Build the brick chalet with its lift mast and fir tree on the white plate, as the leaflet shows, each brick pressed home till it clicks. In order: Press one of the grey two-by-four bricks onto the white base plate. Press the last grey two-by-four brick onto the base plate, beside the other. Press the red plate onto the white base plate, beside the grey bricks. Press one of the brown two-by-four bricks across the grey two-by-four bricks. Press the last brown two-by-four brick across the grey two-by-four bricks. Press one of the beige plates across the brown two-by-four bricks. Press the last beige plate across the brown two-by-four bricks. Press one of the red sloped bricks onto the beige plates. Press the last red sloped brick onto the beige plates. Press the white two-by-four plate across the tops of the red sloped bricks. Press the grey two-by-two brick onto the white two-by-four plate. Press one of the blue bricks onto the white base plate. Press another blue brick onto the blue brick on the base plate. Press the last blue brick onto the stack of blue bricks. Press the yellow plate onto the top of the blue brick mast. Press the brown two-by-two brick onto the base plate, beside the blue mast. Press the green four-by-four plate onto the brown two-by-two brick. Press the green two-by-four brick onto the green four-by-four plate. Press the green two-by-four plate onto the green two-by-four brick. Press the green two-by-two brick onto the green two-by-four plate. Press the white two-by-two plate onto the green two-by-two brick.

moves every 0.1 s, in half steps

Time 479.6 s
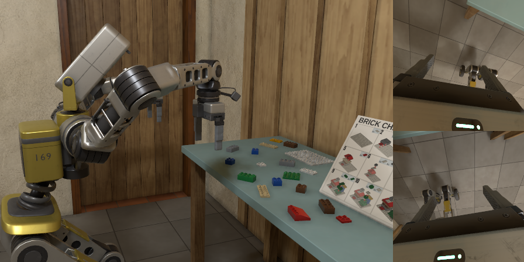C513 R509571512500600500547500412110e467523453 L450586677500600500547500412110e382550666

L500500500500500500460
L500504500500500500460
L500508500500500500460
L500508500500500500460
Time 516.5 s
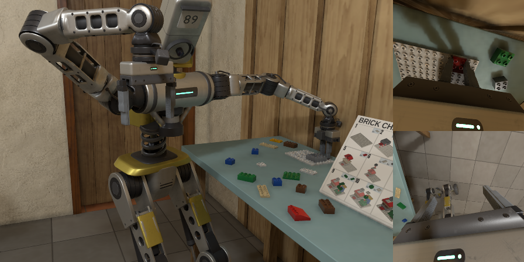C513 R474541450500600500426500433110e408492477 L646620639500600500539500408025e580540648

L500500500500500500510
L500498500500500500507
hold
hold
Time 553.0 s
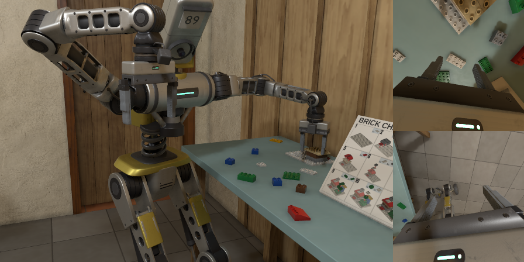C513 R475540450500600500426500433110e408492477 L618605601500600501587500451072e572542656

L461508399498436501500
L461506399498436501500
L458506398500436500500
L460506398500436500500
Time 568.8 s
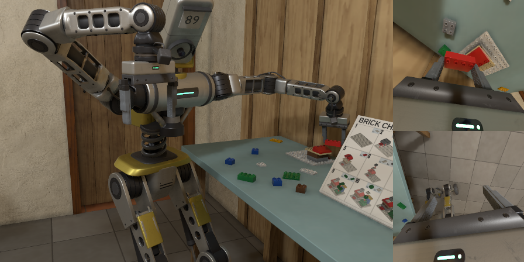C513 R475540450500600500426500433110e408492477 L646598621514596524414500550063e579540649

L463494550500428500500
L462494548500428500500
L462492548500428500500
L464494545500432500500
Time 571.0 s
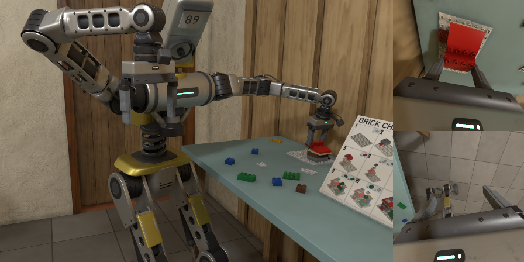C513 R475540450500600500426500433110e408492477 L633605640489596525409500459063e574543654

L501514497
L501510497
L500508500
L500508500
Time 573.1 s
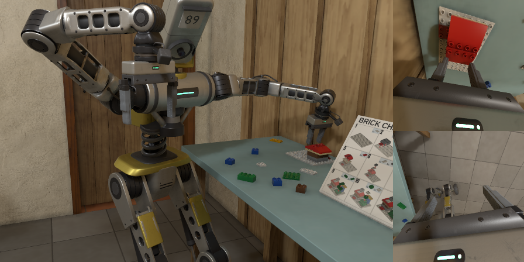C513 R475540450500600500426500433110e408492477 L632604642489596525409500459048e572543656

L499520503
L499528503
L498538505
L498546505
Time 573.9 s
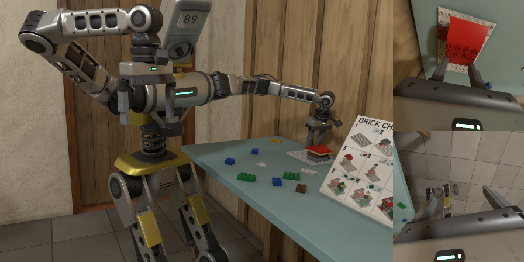C513 R474541450501600500426501433110e408492477 L632606642489596525409500459048e573542655

hold
L499522503e493508505
L500504500500500500526e495512504
L500500500500500500500
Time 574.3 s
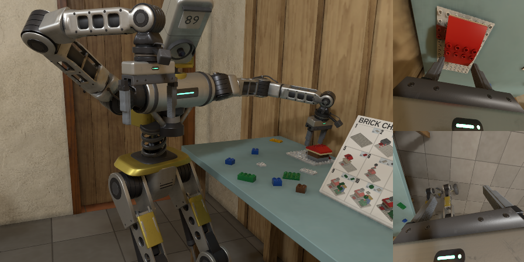C513 R475540450500600500426500433110e408492477 L632606642488596525409500459074e572544656

hold
L498500501
L500496500
L500482500
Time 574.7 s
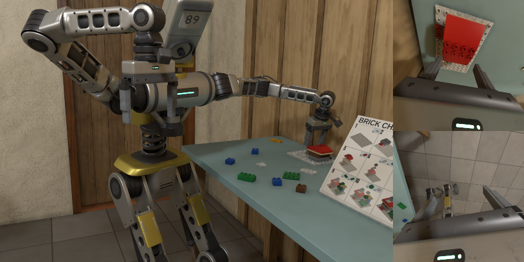C513 R475540450500600500426500433110e408492477 L632605642488596525409500459074e572544656

L498470494500504500500
L491474471495524498500
L483484449490544497488
L477494438489556498500
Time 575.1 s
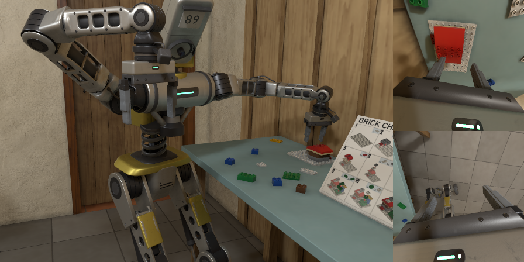C513 R475540450500600500426500433110e408492477 L630600634496597522402500481062e570545658

L477500432489560498500
L474502431487560500500
L474502429486560503500e498506501
L474516429487558505500e503508497
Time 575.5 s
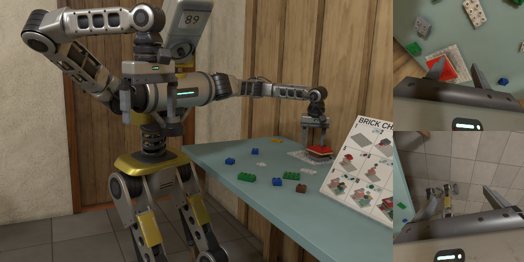C513 R475540450500600500426500433110e408492477 L624601619503599513404500528062e568546659

L474530431489558504500
L472542431489560506500
L471550432488558507500
L474548441490550508500
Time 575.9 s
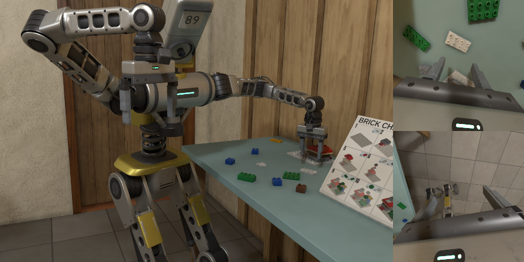C513 R475540450500600500426500433110e408492477 L618611604502600503425500566062e570544657

L479538454494540507500
L486526469495528504500
L491516482496516501500
L497508491498506501500
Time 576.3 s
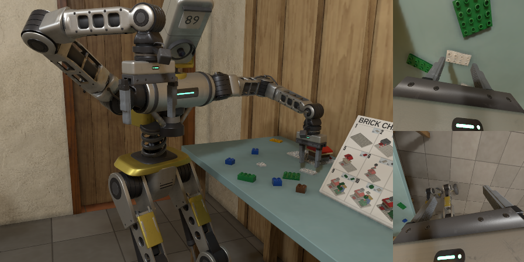C513 R475540450500600500426500433110e408492477 L615616597500600500439500579062e574543654

hold
hold
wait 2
L500508500
L500518500
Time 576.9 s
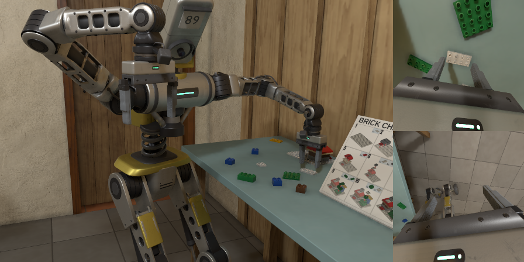C513 R475540450500600500426500433110e408492477 L615617597500600500439500579062e574542654

L500524500
L500524500500498500500
L501520502
L500512500500500500460
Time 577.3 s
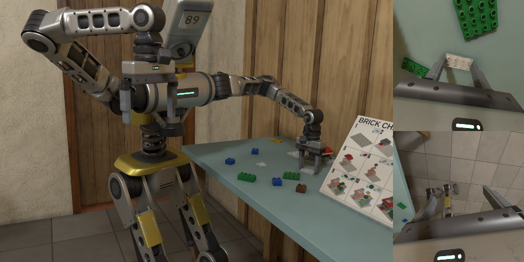C513 R475540450500600500426500433110e408492477 L615621597500600500438500579062e576542653

L500506500500500500460
L498502501500500500460
L498502501500500500490
L501500502500500500490
L501484502500498500490
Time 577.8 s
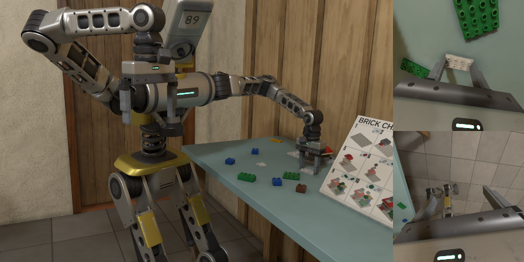C513 R475540450500600500426500433110e408492477 L615622597500600500438500579057e576542652

L503466508500494500500
L513450525500474500500
L527440543500452500500
L532438557500442500500
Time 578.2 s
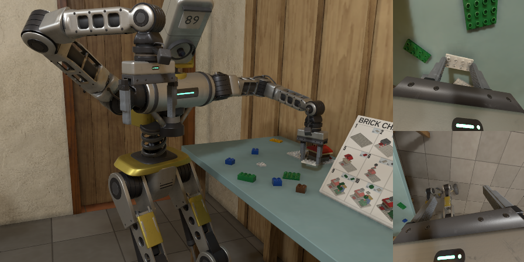C513 R475540450500600500426500433110e408492477 L618612603500600500424500565057e572543656

L533440560500440500500
L535448560500440500500
L534458558501438502500
L534468558503438501500
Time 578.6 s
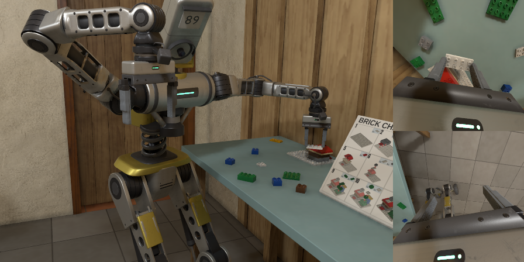C513 R475540450500600500426500433110e408492477 L625600616500600499403500523057e568544659

L533476560502440499500
L533482560502440499500
L532486558500440500500e503506497
L528496547500450500500
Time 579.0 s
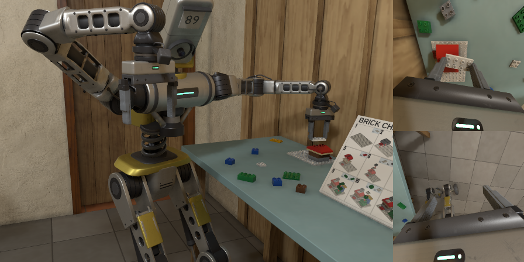C513 R475540450500600500426500433110e408492477 L633595629499600500403499477057e568544659

L522508537502462499500
L512516521502480499500
L502518506500494500500
L500516500
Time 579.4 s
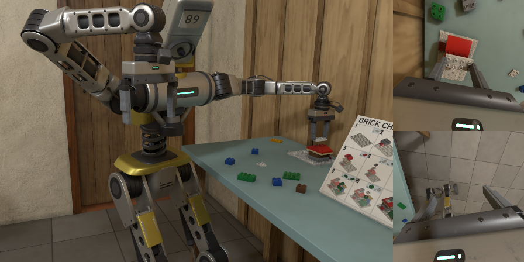C513 R475540450500600500426500433110e408492477 L636598634499600500409500459057e568544659

L500512500
hold
hold
hold
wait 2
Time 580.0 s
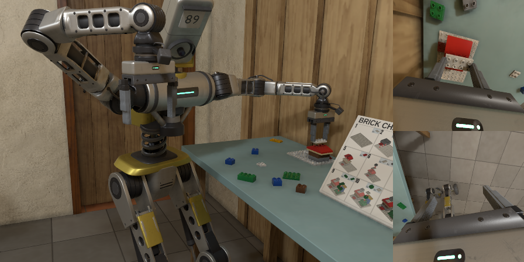C513 R475540450500600500426500433110e408492477 L636600634499600500409499459057e568544659

L506488500499500498500
L511478500499502498500
L509492501
L503510501
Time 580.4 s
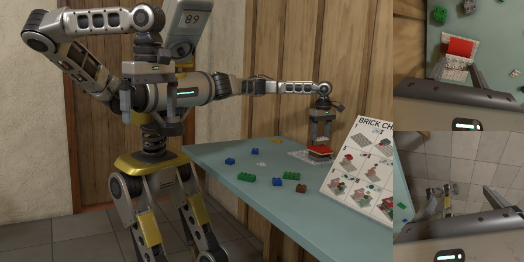C513 R475540450500600500426500433110e408492477 L637598634500600500408500460057e569544658

L501516502
L500512500
hold
hold
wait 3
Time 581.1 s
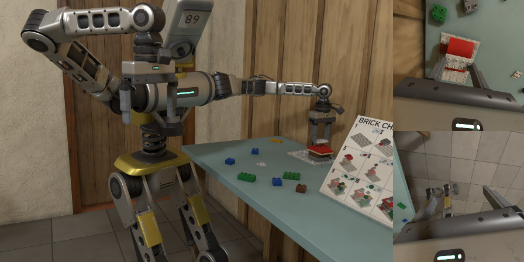C513 R475540450500600500426500433110e408492477 L637600634500600500408500460057e569544658

L501510502
L501518502502500499500
L501516502
L500508500
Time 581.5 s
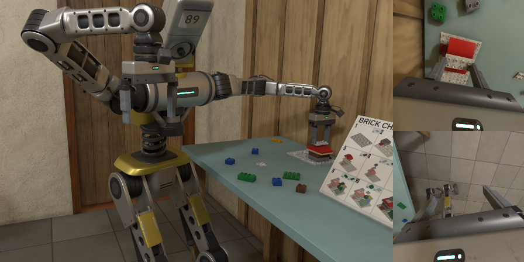C513 R475540450500600500426500433110e408492477 L637602635501600501408501460057e569543658

L500506500
L500508500
L500518500
L500528500
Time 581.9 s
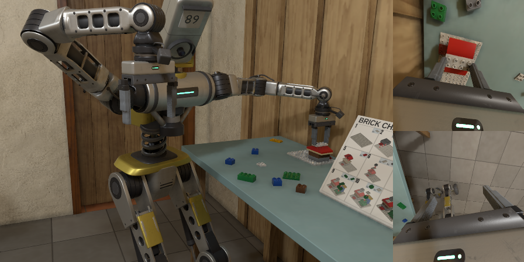C513 R474540450500600500426500433110e408492477 L637604635501600501408501460057e569543658

L500532500
L500530500
L499532503
hold
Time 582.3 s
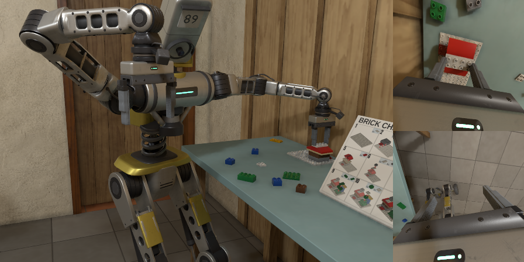C513 R474541450501600500426500433110e408492477 L637604635501600500408501460057e570543658

hold
L500516500
L500502500501500502510
L500500500500500500507
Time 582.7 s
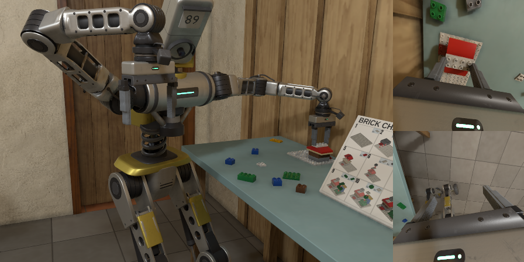C513 R475540450500600500426500433110e408492477 L638604635500600501408500460067e570543658

Le500508500
L498498501
L500496500
L500482500
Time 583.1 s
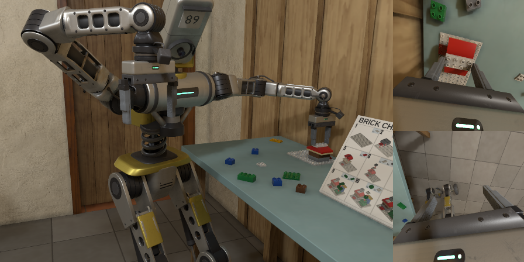C513 R475540450500600500426500433110e408492477 L637604635501600500408501460064e569544658

L500468496501504502500
L509468478501522502500
L518476457500544500466
L523488447500556500500
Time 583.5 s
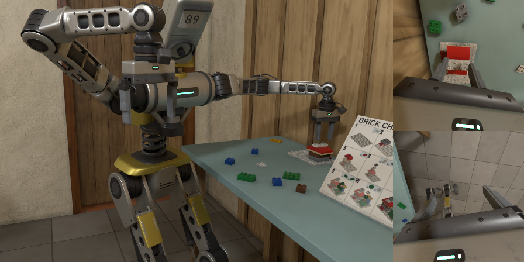C513 R475540450500600500426500433110e408492477 L640597628500600500402500482033e572542656

L523498442500558500500
L523510442500560500500
L523518442500560500500
L523534442500560500500
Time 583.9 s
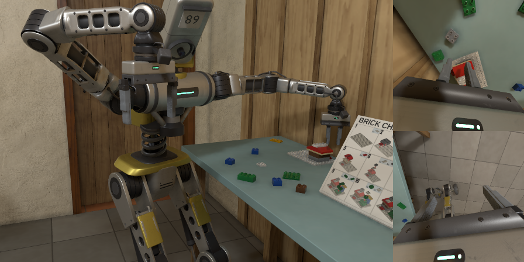C513 R475540450500600500426500433110e408492477 L645600615500600501404500528030e580539648

L522548445500558500500
L521550452500550500500
L516546462500540500500
L509534478499524498500
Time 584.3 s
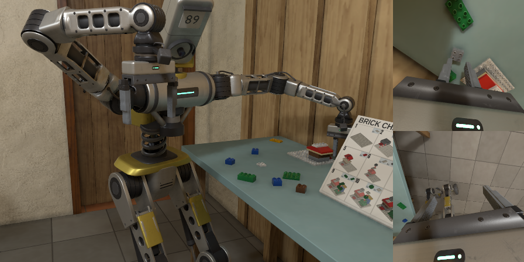C513 R475540450500600500426500433110e408492477 L649611606500600501420499559030e587538638

L504522492
L500510500
L500504500500500500500
hold
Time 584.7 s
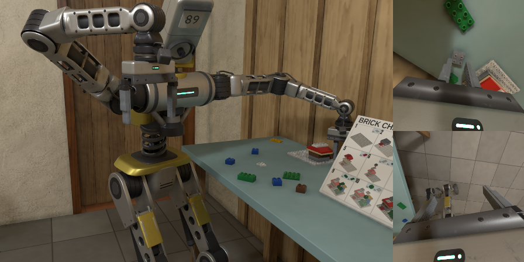C513 R475540450500600500426500433110e408492477 L649613605500600501420500561030e588538637

hold
hold
L500508500498504501500
L501518497498506501500
L501524497500506500500
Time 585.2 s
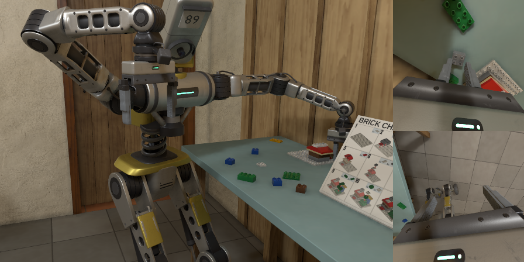C513 R475540450500600500426500433110e408492477 L649615605500600500422500563030e588538636

L502524499500504500500
L500518500
L500510500500500500470
hold
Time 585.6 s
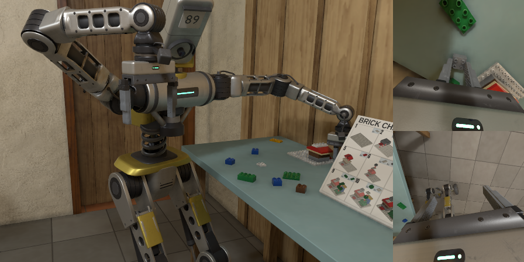C513 R475540450500600500426500433110e408492477 L650619605500600500423500564025e589539635

L500502500
hold
L500498500
L498484501
L496462506500502500500
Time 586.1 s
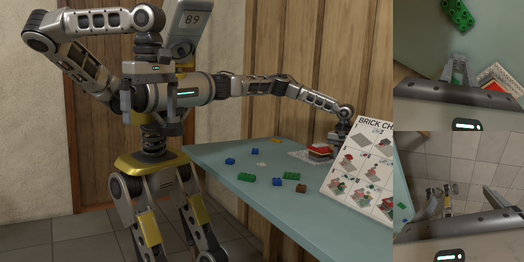C513 R475540450500600500426500433110e408492477 L649616605500600500423500564025e588539636

L487438524500512500500
L477422543498520501500
L469420554498526501500
L463426563500530500500
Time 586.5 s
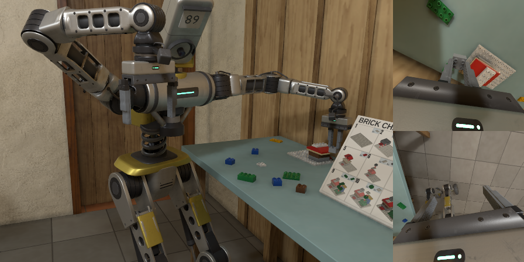C513 R475540450500600500426500433110e408492477 L644600615500600499435501576025e581538647

L461440572503534501500e449522553
L456456578501536502500e450532548
L459476568501534502500
L469494554500528500500
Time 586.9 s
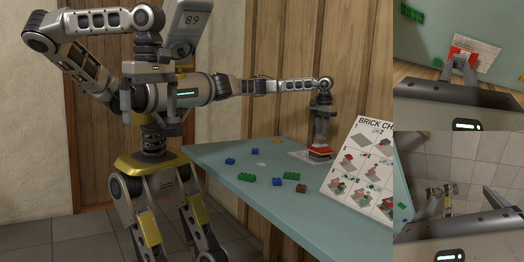C513 R475540451500600500426500433110e408492477 L635591630500600500456500590025e570544658

L483510530
L495518510500504500500
L500518500
L500512500
